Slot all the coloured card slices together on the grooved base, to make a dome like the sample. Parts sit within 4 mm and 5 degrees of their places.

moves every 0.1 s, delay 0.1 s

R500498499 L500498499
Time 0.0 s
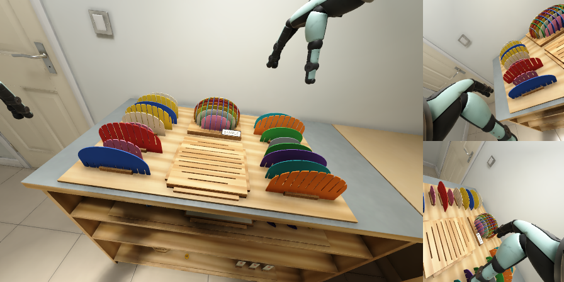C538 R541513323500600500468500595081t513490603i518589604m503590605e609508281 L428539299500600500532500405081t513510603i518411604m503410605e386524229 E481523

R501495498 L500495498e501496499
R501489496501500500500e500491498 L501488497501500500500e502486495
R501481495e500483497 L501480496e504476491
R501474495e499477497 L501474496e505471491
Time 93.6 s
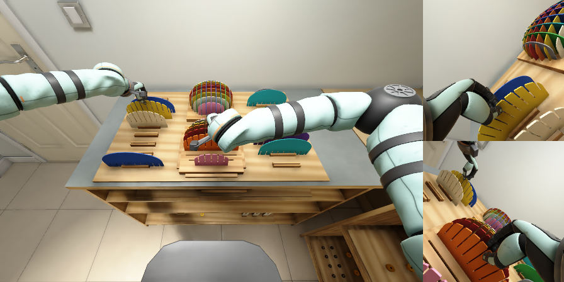C551 R505595334495598520485479597011t512527604i518550605m503550606e586547304 L435598382500599512500512401000t514464602i518455602m505455601e400538290 E500545

R512465505500501500500 L501456499
R528475513499502500500 L503447496e501477496
R544489521498502499500 L509444493e504474496
R552498525498503499500 L522452484500501500500e503477495
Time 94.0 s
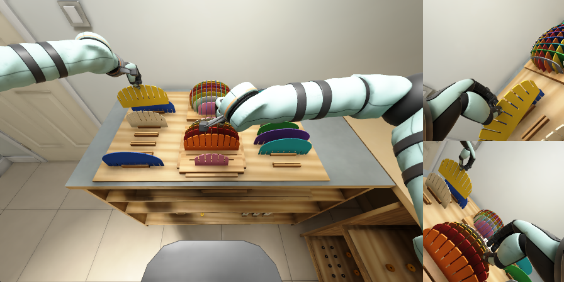C552 R514584339495598519487480597011t512527604i518550605m503549606e592539301 L436578381500599512500512401000t515464602i517454602m505456600e399529288 E500545

R553501526499504500500 L535464474500502500500e502480494
R552503525499504500500 L542481467500502499500e503486497
R552503525498503499500 L546494464500502499500e505490500
R552503525498503499500 L548500463500502499500e509490503
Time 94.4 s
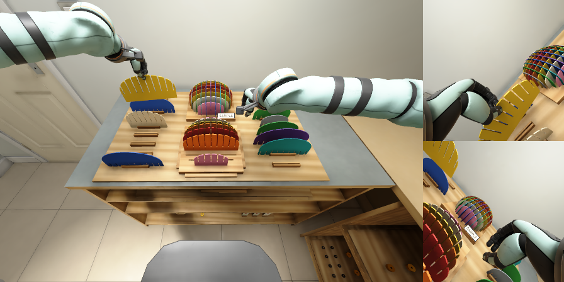C551 R537585351497599517492483598011t512527604i518550605m503549606e608540292 L450566370501599513497513401000t515464602i517454602m505456600e399521285 E500545

R551503525499504499500 L549501463500503499500e512490505
R551502526499504499500 L549500463500503498500
R551502526498503499500 L549500463500503498500
R548503523499503499500 L549500462499503499500
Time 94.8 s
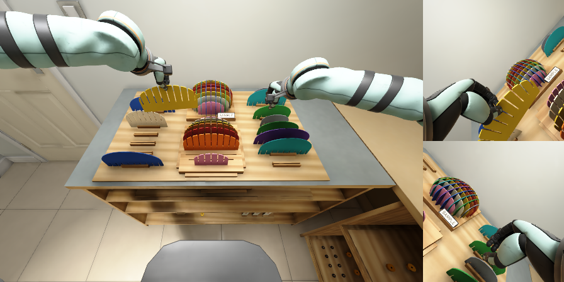C552 R557587361498599514496486599011t512527604i518550605m503549606e617540284 L469566356503599514494514401000t515464602i517454602m505456600e404515286 E500545

R543507520500503499500 L548500463499503499500
R531513515500502499500 L545500464500502499500
R518519509 L541500467500502499500
R508518503500501500500 L534499472
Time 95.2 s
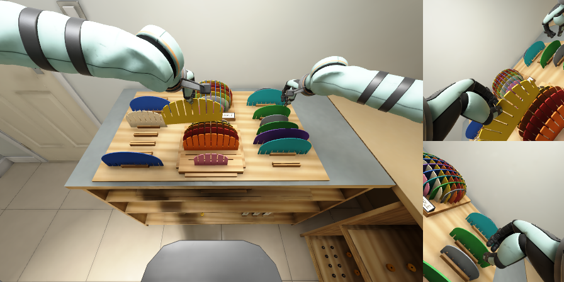C552 R576592371500599512499488599011t512527604i518550605m503550606e620542281 L492567338505599514491514401000t515464602i517454602m505456600e415510291 E500545

R502513500e498505502 L527499477
R498506499 L520499484
R498501498 L512499489
L505499494
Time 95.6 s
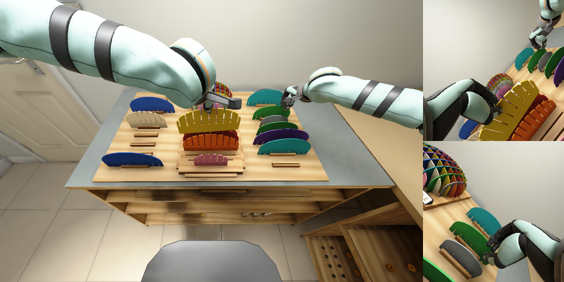C551 R577598371500599512500488599011t512527604i518550605m503549606e619545282 L504568330505599513490514401000t515464602i517454602m505456600e426507294 E500545

L501498497500501499500
hold
L498499499
hold
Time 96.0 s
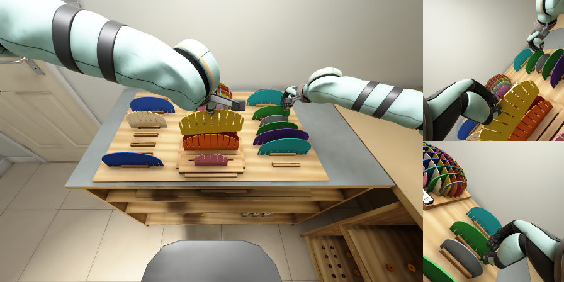C551 R578598371500599512500488599011t512527604i518550605m503549606e620545282 L505568329506599513489514402000t515464602i517454602m505456600e428506294 E500545

hold
R498498499
R498497499 L497499499
R498497499
hold
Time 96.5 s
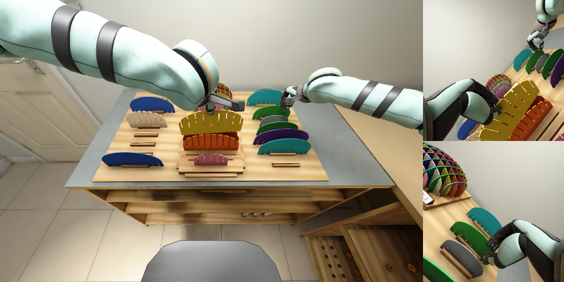C551 R577598371500599512500488599011t512527604i518550605m503549606e619545282 L504568329506599513489514402000t515464602i517454602m505456600e427506294 E500545

hold
hold
L499501500497502501500
L500505501493504503500
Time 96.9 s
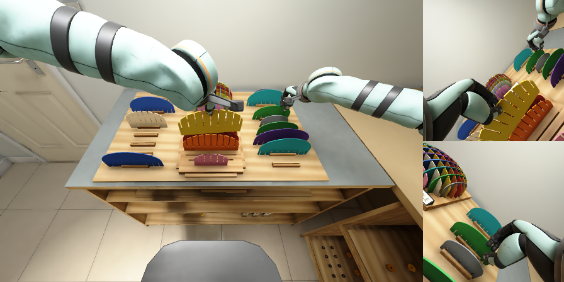C551 R577598371500599512500488599011t512527604i518550605m503549606e619545282 L504568329506599512489513402000t515464602i517454602m505456600e427506294 E500545

L500506502492505503500
L500508501493504502500
L500515500496503501500
L500524499498501500500
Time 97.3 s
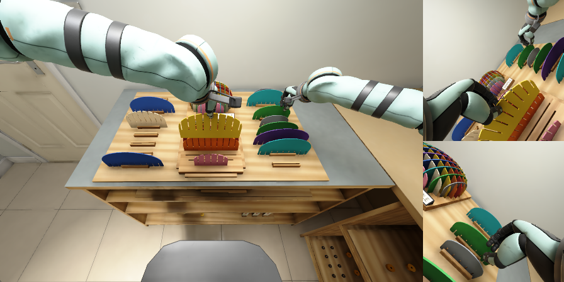C551 R577598371500599512500488599011t512527604i518550605m503549606e619545282 L504572330502600501482502402000t515464602i517454602m505456600e427509296 E500545

L499533498
L498537498
L499533499
L499525499
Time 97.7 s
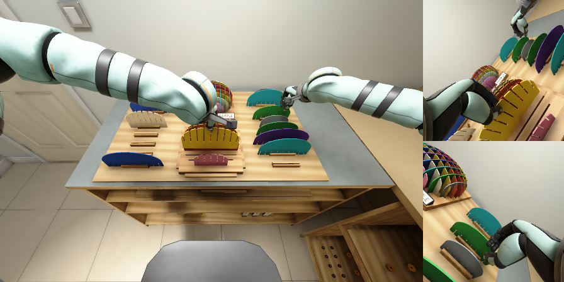C551 R577598371500599512500488599011t512527604i518550605m503549606e619545282 L504587330502600500482500402000t515464602i517454602m505456600e428517300 E500545

R499498499 L499514498
L499506498
hold
L499499499
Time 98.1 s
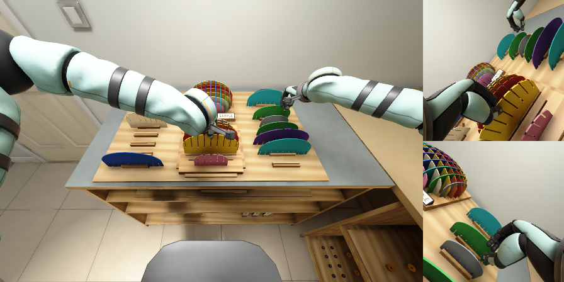C551 R577598371500599512500488599011t512527604i518550605m503549606e619545282 L504593330502600500482501402000t515464602i517454602m505456600e429522302 E500545

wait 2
L499500499
L499502499
L499503499500501501500
L499503499
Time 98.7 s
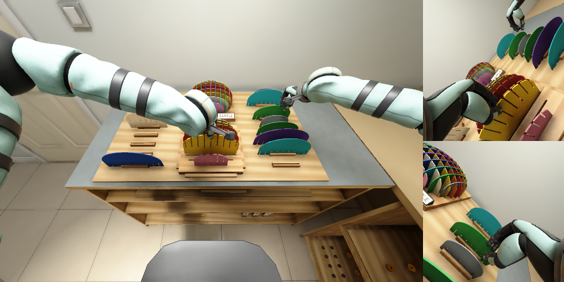C551 R577598371500599512500488599011t512527604i518550605m503549606e619545282 L504594330502600500482501402000t515464602i517454602m505456600e429523302 E500545

L499502499500500500500
L500501500
L500500501
L500500499
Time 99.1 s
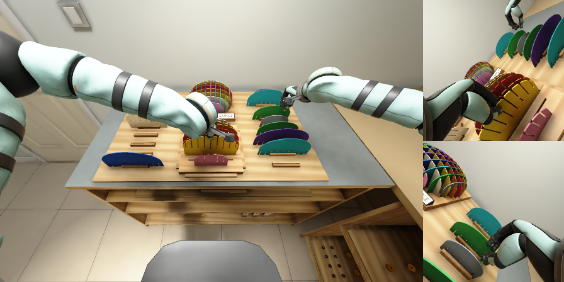C551 R577598371500599512500488599011t512527604i518550605m503549606e619545282 L505596330502600500481500402000t515464602i517454602m505456600e430524302 E500545

L500501498
hold
L500500499500500499500
L499501499
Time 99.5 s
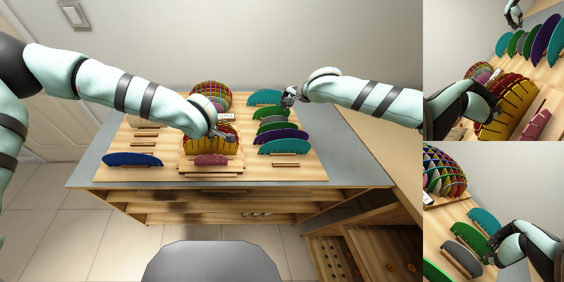C551 R577598371500599512500488599011t512527604i518550605m503549606e619545282 L505596330502600500481500402000t515464602i517454602m505456600e430525303 E500545

L497501498500500498500
L496500498500500498500
L496500499500500498500
hold
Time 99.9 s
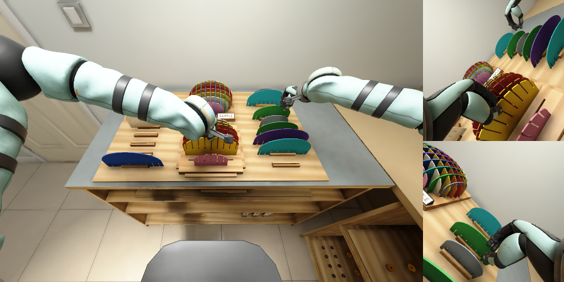C551 R577598371500599512500488599011t512527604i518550605m503549606e619545282 L504597330504600500481501402000t515465602i517454602m505456600e428526303 E500545

hold
hold
hold
Lt500506500i500501500m500499500
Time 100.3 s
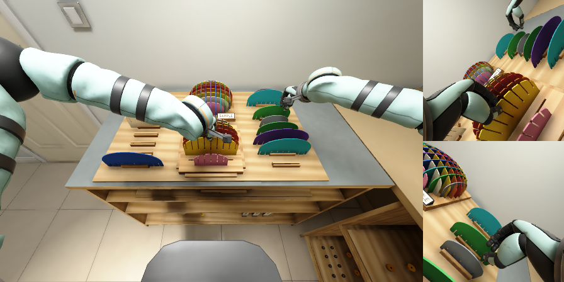C551 R577598372500599512500488599011t512527604i518550605m503549606e619545282 L504597330505600500481501402000t515465602i517454602m505456600e428526303 E500545

Li500501500m500499500
Lt500505499i500500499
Lt500506500i500500499m500500501
Lt500502500i500499500
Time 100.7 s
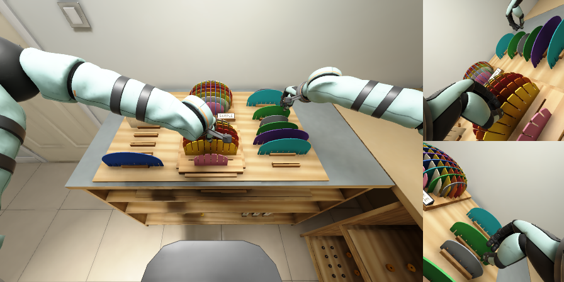C551 R577598371500599512500488599011t512527604i518550605m503549606e619545282 L504597330505600500481501402002t515470601i517455602m505456599e428526303 E500545

Lt500499501
Li500500501
Lm500499500
hold
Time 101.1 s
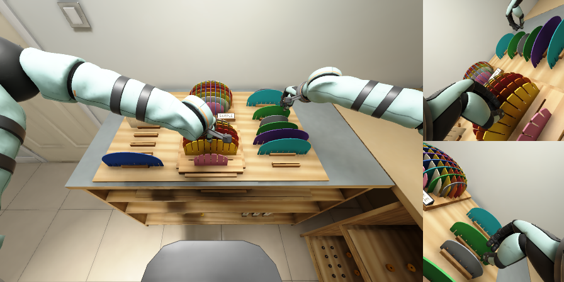C551 R577598371500599512500488599011t512527604i518550605m503549606e619545282 L504597330505600500481501402003t515471602i518454602m505457600e428526303 E500545

hold
L499491499m500500501e502491498
L498480499m500500501e499486496
L492469502500499500500t499502501e491481491
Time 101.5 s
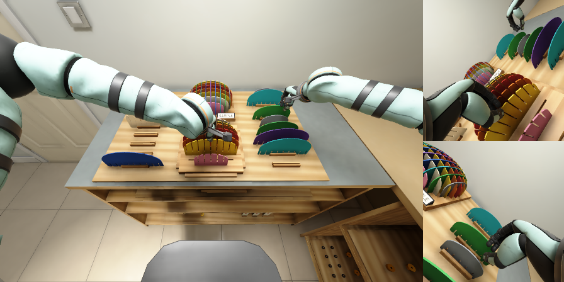C552 R577598371500599512500488599011t512527604i518550605m503549606e619545282 L504594330505600500481501402002t515470602i517455603m505457600e428524302 E500545

L484465507501499500500t499503501m500500499e483481488
L468477516502498501500t499504501e473494488
L453492525502496501500t499503501e463505487
L446503529502495500500t499503501e462511486
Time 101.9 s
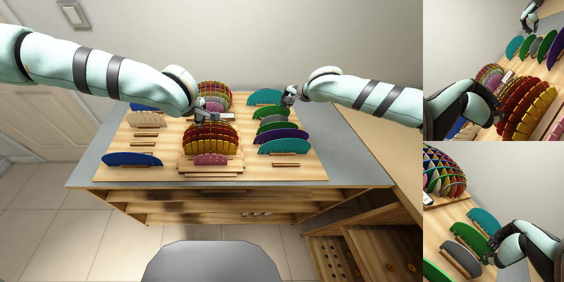C551 R577597371500599512500488599011t512527604i518550605m503549606e619545282 L494584336504600502484503401005t514474603i517455603m505457599e420518297 E500545

L446505530503495501500
L447505529503495502500
L447505528503495501500
L447505528504495501500
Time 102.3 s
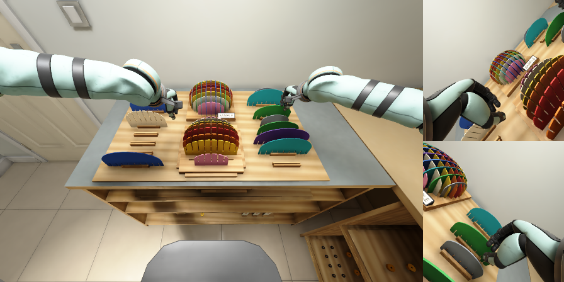C552 R577597371500599512500488599011t512527604i518550605m503549606e620545282 L471586349503600506491506401007t513476604i517455603m505457599e405522290 E500545

L447505528504495501500
L450505527503496501500
L453504526502496501500e492505494
L460503522502497501500
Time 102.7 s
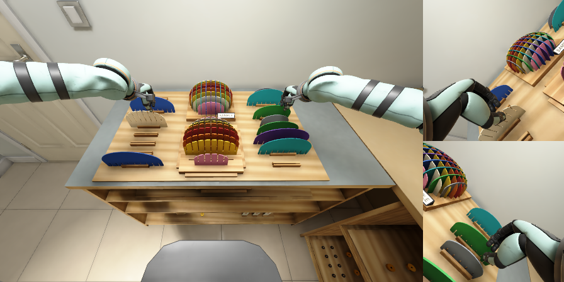C552 R577597371500599512500488599011t512527604i518550605m503549606e620545282 L448589362501600510498510401008t513476604i517455603m505457599e396527284 E500545

L468502517502498501500
L478501511
L486500507
L493499503
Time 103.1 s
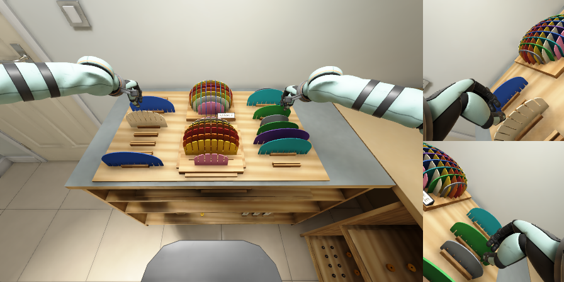C552 R577597371500599512500488599011t512527604i518550605m503549606e620545282 L435590369500599511500511401008t513476604i517455603m505457599e393529282 E500545

hold
hold
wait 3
L501499499
hold
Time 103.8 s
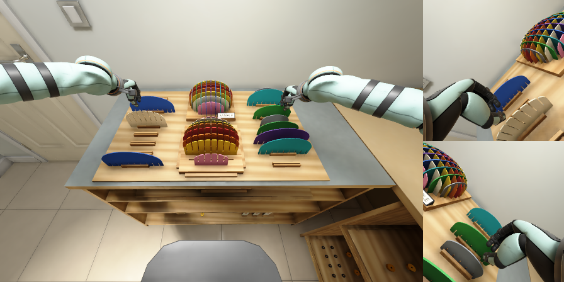C552 R577597371500599512500488599011t512527604i518550605m503549606e620545282 L434591370500599512500512401008t513476604i517455603m505457599e393529282 E500545

L501498499
hold
hold
L500507496t500499500i500492503m499489506
L500516495
